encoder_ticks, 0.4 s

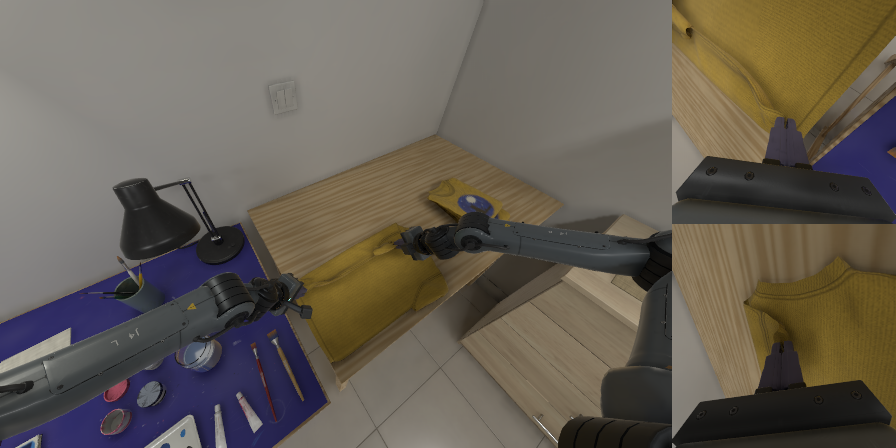R joints 94 84 -118 113 -33 -25 13, 503 -455 33, 60 -4 -80, -80 -7 -60, 4. L joints 97 12 -120 94 -31 -5 -168, 519 -86 35, 24 -48 -84, -30 79 -54, 3. Torso joints 322. Base. Head -30 50. Camera 227 -39 671, 56 -32 -77, -50 -87 0
3118,3004,705,3333,1675,1758,2198,4,3149,2190,688,3118,1701,1987,140,3,322,0,0,2048,1706,2616

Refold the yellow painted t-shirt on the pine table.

3106,3024,699,3343,1732,1756,2171,4,3160,2209,659,3133,1754,2004,99,3,320,0,0,2048,1706,2616
